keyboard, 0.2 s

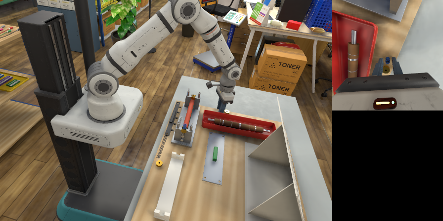R 331 698 899, 1 100 0, -15 0 99, 25. Base. Camera 733, 5 63 78, 100 -7 0

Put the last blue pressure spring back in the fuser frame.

> f3
